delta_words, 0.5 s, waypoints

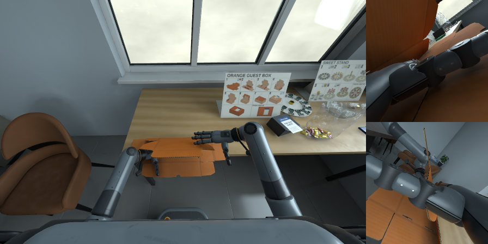R 146 581 315, -28 96 5, -95 -29 14, 96, tips 124 2 32, 33 139 101, 6 153 101, -22 144 97. L -114 711 321, 40 90 16, -76 43 -49, 96, tips 124 -2 32, 33 -143 97, 6 -153 101, -22 -145 96. Base. Head -1 50. Camera 1441, 0 77 64, 100 0 0

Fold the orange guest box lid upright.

R right 11 up 18 away 51 tipaway 0t499498499i501509488 L left 8 up 2 near 7 tipnear 6 tipleft 9t500502500i500499499m500507507r501512511 B500500500
